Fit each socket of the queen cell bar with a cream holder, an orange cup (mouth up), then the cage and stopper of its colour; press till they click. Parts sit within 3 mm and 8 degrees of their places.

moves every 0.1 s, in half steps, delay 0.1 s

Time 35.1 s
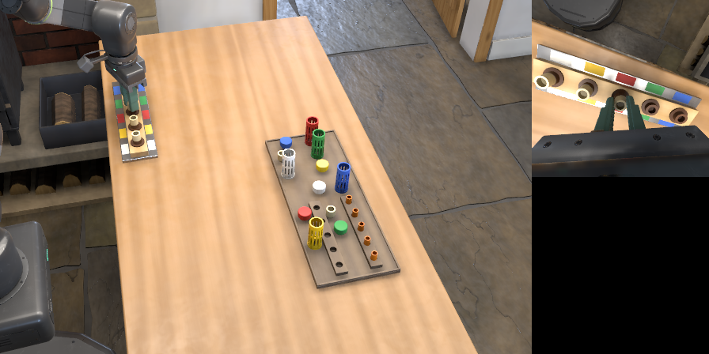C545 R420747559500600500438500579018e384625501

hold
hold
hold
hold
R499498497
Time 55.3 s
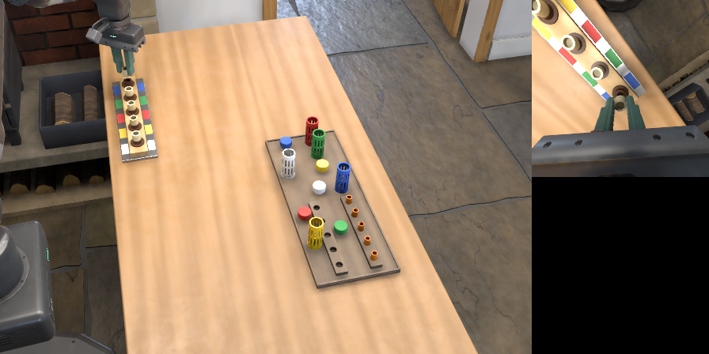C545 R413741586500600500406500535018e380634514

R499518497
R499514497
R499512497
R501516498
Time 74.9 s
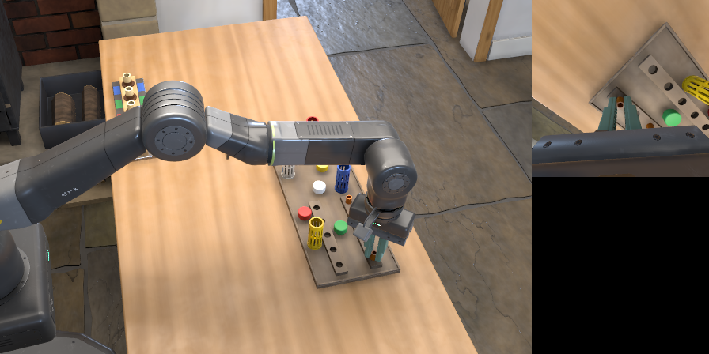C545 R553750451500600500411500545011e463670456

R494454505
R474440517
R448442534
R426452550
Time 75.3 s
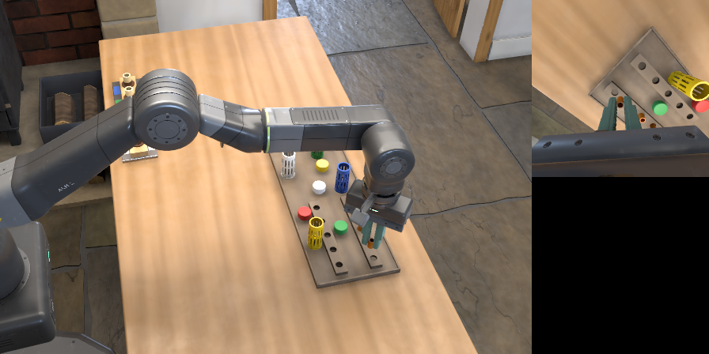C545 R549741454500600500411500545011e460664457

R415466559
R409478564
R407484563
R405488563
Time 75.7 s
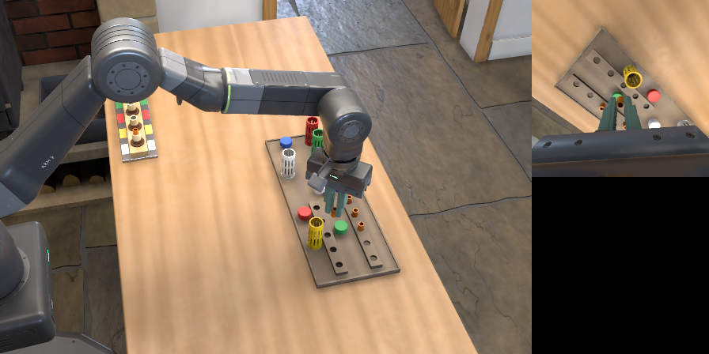C545 R531734467500600500411500545011e446645462

R407490563
R407494563
R407496563
R407496563
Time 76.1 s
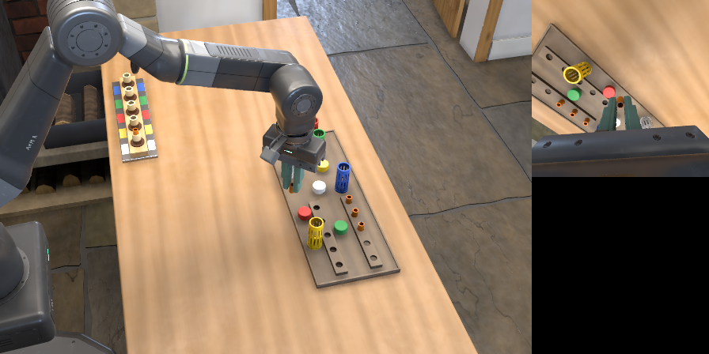C545 R511733482500600500411500545011e431632468

R407496563
R407498563
R407500563
R407500563
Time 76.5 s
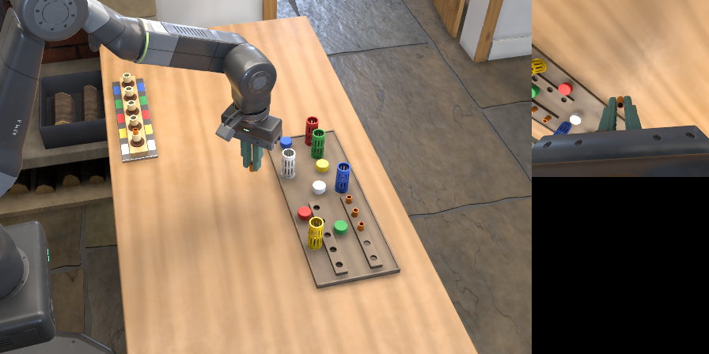C545 R491733496500600500411500545011e418624472

R407502563
R407502563
R407502563
R407502563
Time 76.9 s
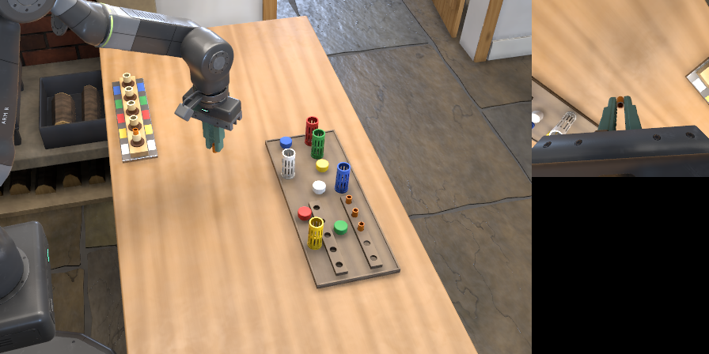C545 R471733511500600500411500545011e406620476

R408502561
R408502561
R408502561
R407504563
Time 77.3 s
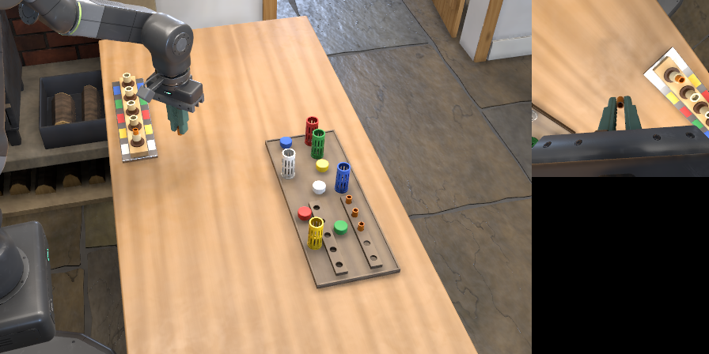C545 R451734525500600500411500545011e395617480

R408504561
R413506559
R421506553
R436508543
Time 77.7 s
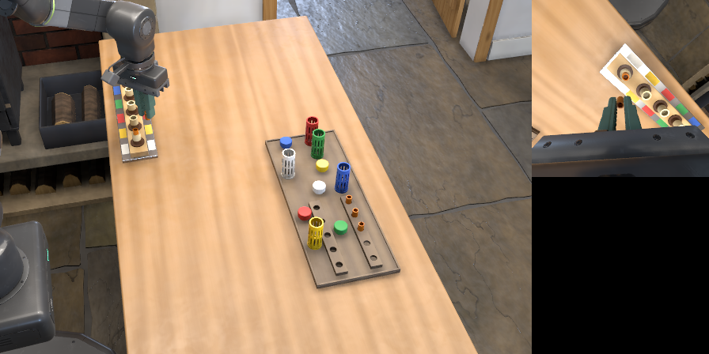C545 R431736539500600500411500545011e387617485

R453510529
R477506514
R493502502
hold
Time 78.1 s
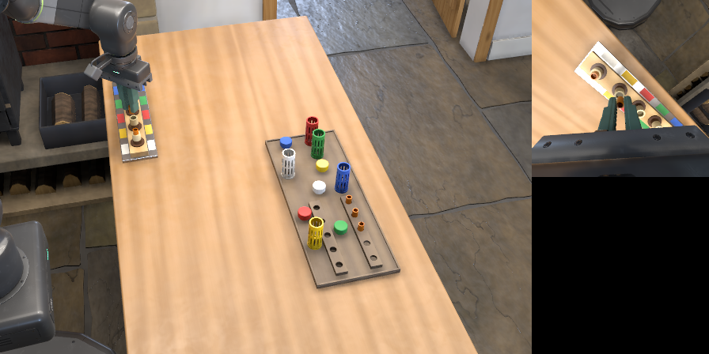C545 R423737545500600500411500545011e383617488

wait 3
R501498496
hold
R501500496
hold
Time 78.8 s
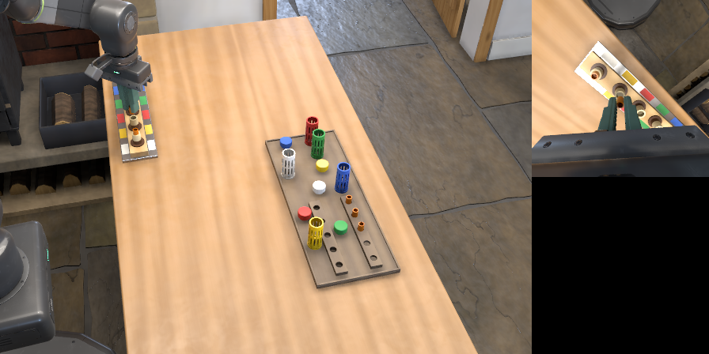C545 R423737545500600500411500545011e383617488

hold
hold
R501508498
R501516498
R499518497
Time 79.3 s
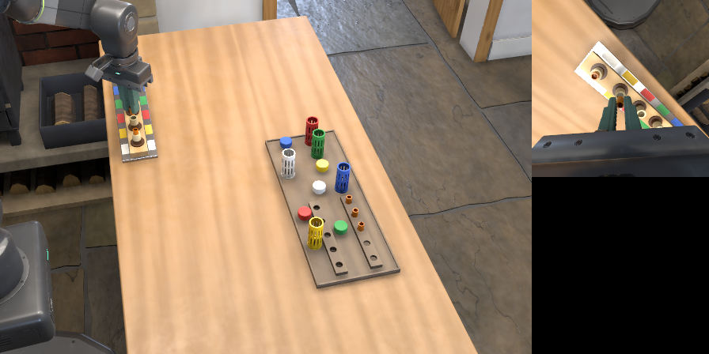C545 R423738545500600500411500545011e383618489

R499514497
R499510497
R501510498
R501514498
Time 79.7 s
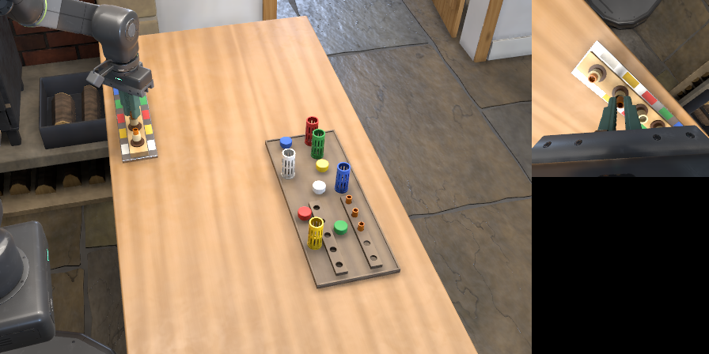C545 R423742545500600500411500545011e384619491

R499516497
hold
hold
R499504497500500500514
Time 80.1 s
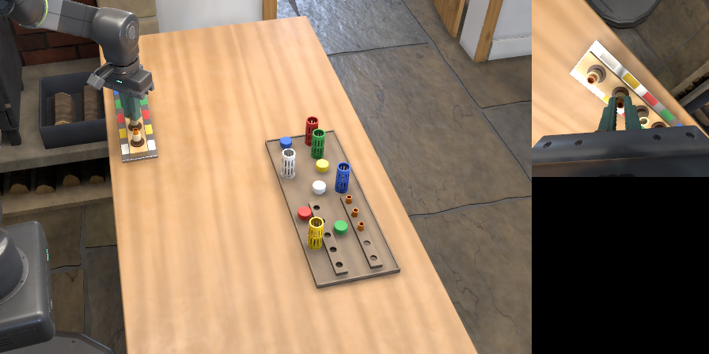C545 R423743545500600500411500545011e384619492

R499500497
hold
hold
hold
hold
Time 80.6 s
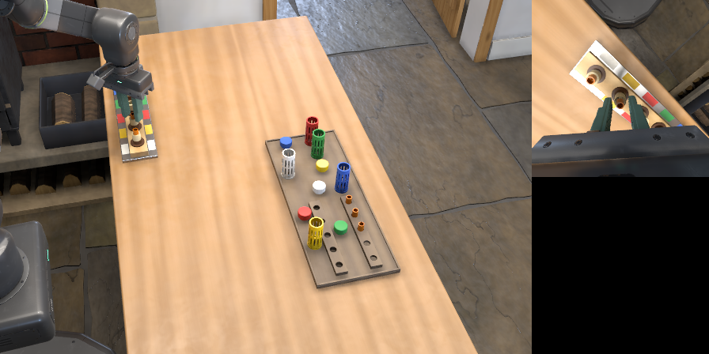C545 R423743545500600500411500545025e384619492

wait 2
R503480497
R508460494
R531452482
R556454469
R576468459
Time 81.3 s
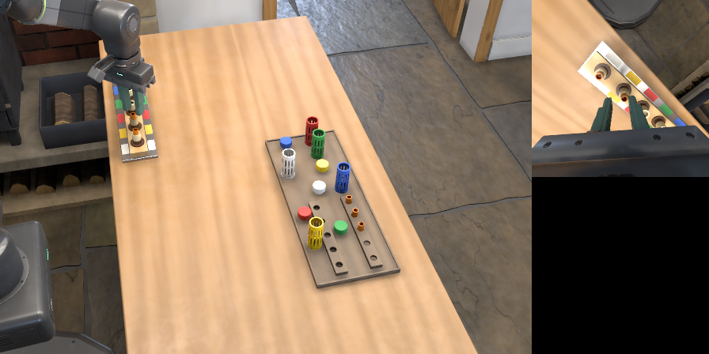C545 R426737543500600500411500545025e384617487

R588480452
R593490451
R593496449
R593500449
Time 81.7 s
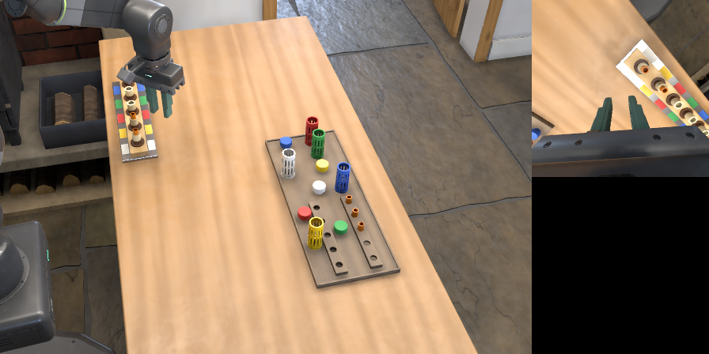C545 R445732533500600500411499545025e391617483

R593502449
R593504449
R593506449
R593506449
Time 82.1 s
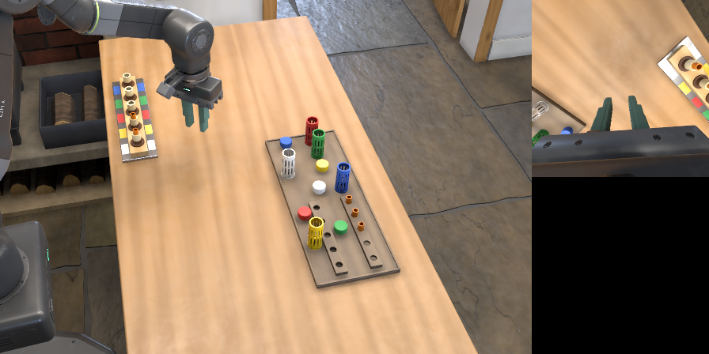C545 R465732522499600500411499545025e402620481

R591508451
R591510451
R593510451
R593510451
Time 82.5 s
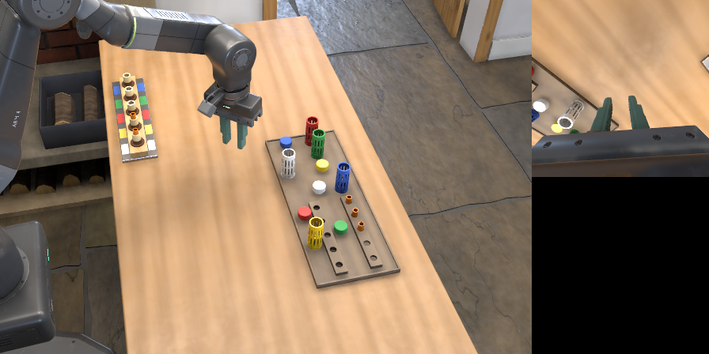C545 R486734511499600500411499545025e415625480

R591510451
R591510449
R591510449
R591512451
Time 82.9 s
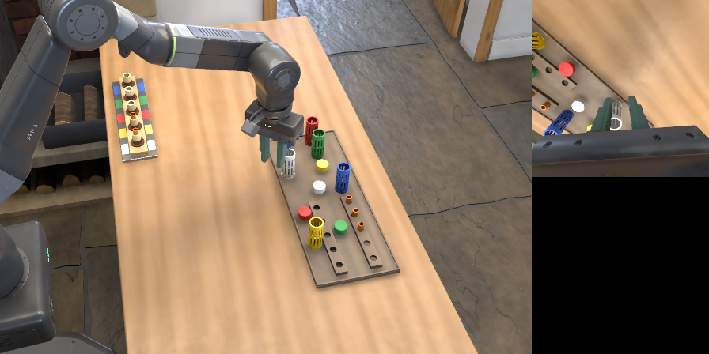C545 R506737500499600500411499545025e429634477

R590512453
R593514451
R591514451
R585514455
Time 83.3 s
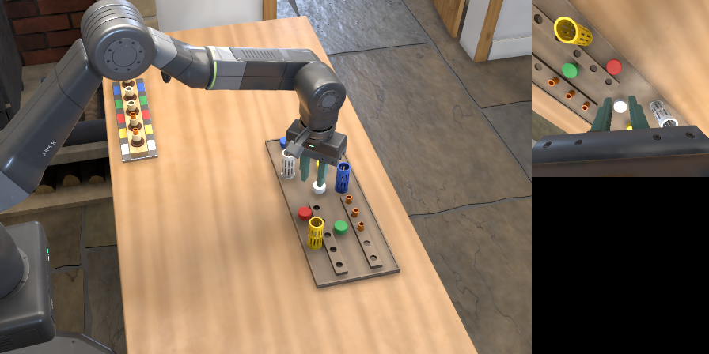C545 R527740489499600500411499545025e443646474

R575514460
R558516468
R541514477
R521508488
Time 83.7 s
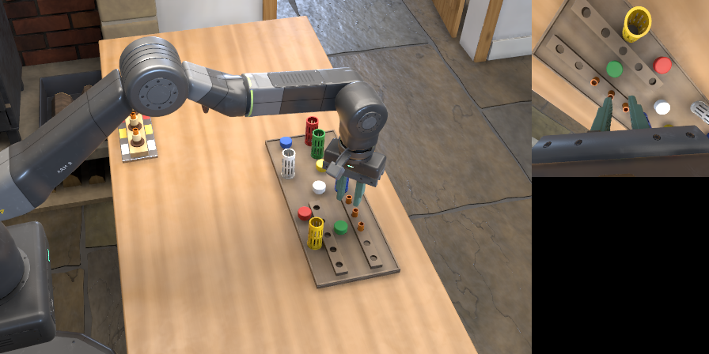C545 R544744480499600500411499545025e455660470

hold
hold
hold
hold
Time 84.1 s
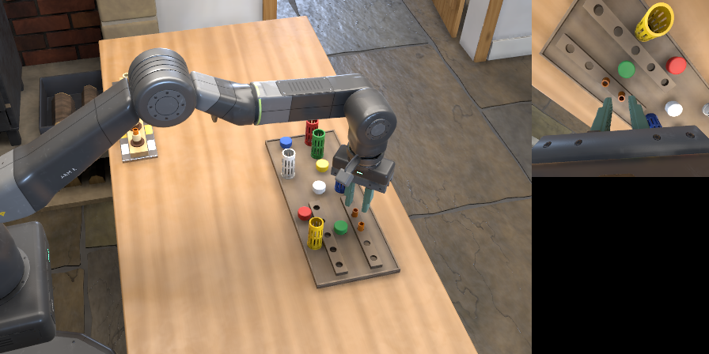C545 R547745479500600500411500545025e457664470

hold
R497498501
R497498503
hold
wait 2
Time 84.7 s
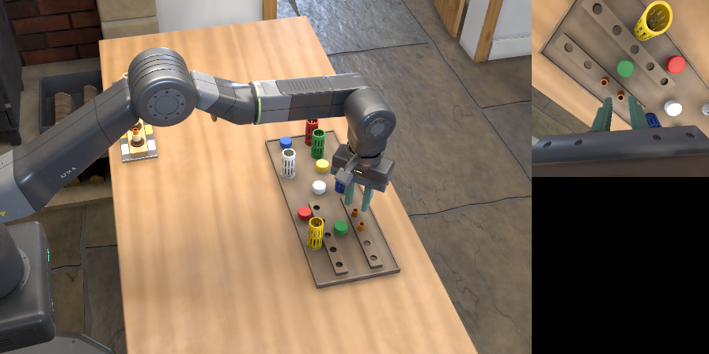C545 R546745479500600500411500545025e457664470

R496514499
R496528499
R498526499
R498514499
R498506499
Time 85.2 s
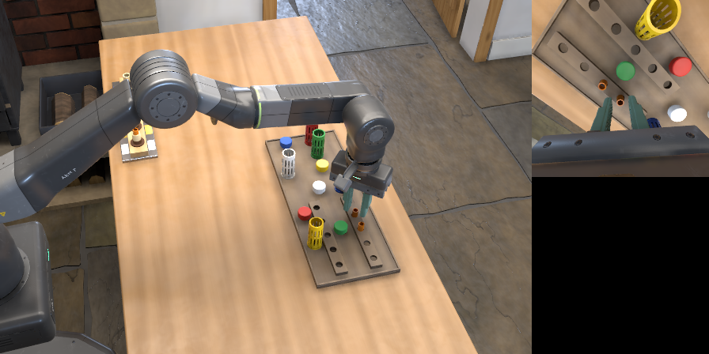C545 R546749479500600500411500545025e457665470

hold
hold
R497498501500500500484
hold
R498498499
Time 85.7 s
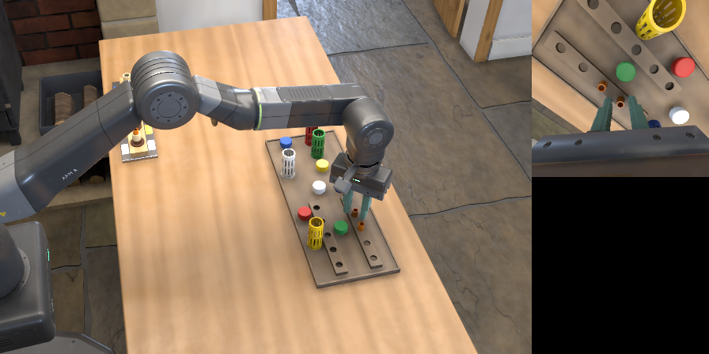C545 R546750479500600500411500545025e457665470

hold
hold
hold
R497474501500500500497
R492452504
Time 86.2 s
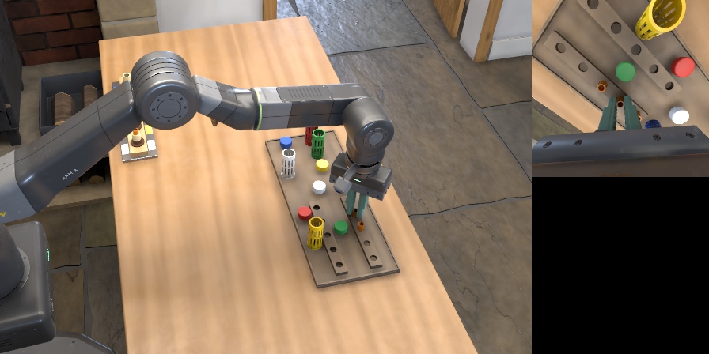C545 R546750479500600500411500545011e457666470

R465444518
R436452537
R418460550
R408472555
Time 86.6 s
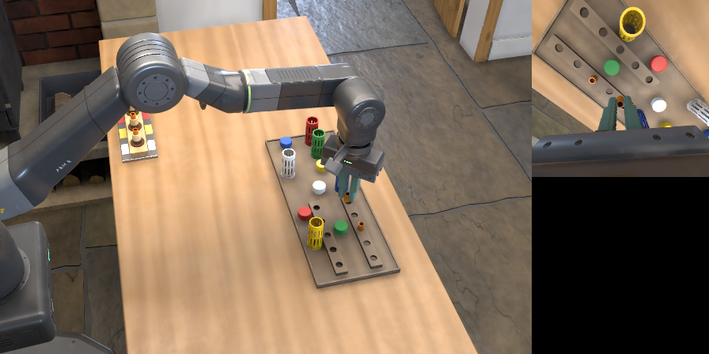C545 R539740484500600500411500545011e451655472

R404482558
R403486558
R403488556
R403488556500500500500
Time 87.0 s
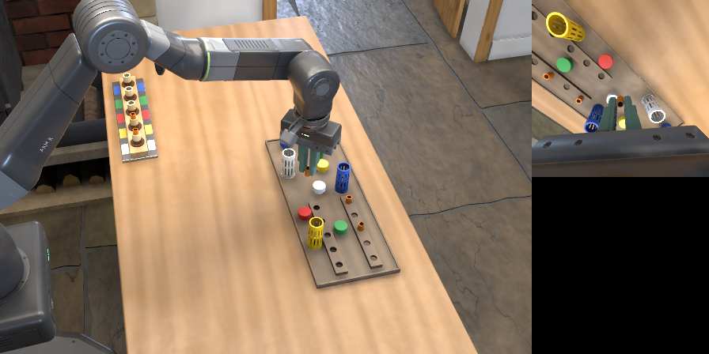C545 R519736496500600500411500545011e436640476

R404490558
R404492558
R403494558
R403494556
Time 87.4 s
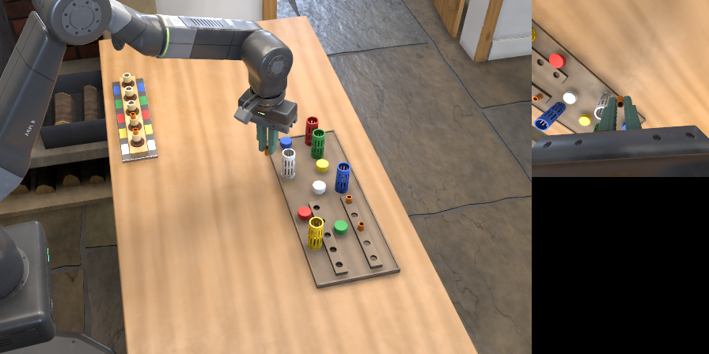C545 R498734510500600500411500545011e422630480

R403494556
R403496556
R403496558
R403496558
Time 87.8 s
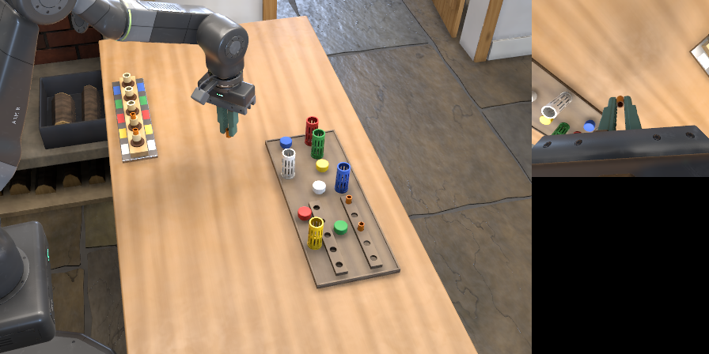C545 R477733523500600500411501545011e409624484

R405498556
R406500555
R403498556
R403498556
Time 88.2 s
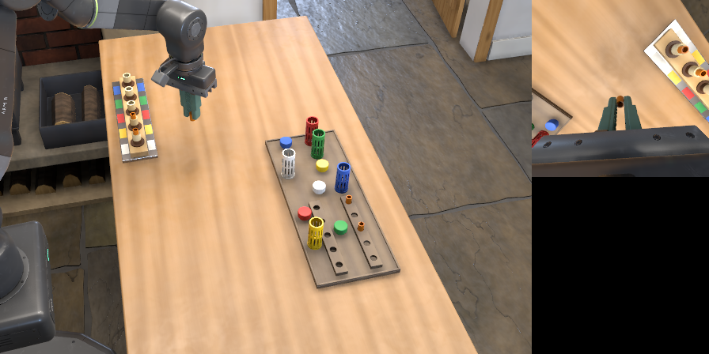C545 R456733536500600500411500545011e398621487

R403502556
R405504556
R408506553
R416510549
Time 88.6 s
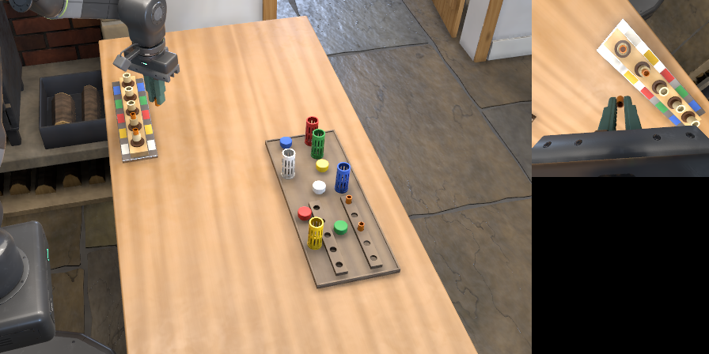C545 R435733549500600500411501545011e388620491

R432516538
R452520525
R477512512
R493502502
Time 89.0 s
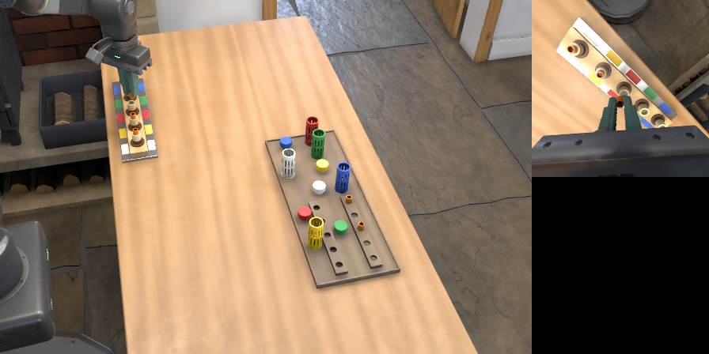C545 R420737558500600500411501545011e382621496

hold
hold
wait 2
R501500496
hold
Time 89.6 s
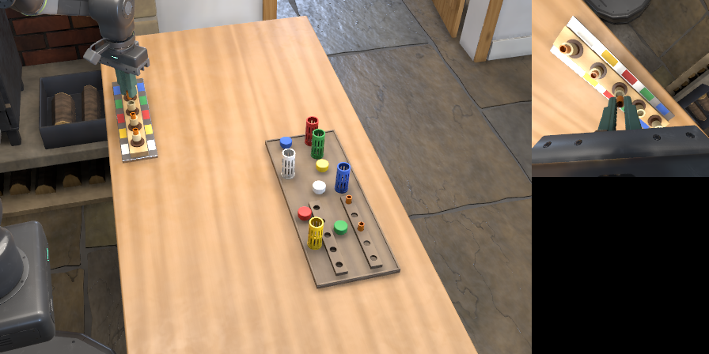C545 R420737559500600500411500545011e382621496

R501498496
hold
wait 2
R501510498
R501518498
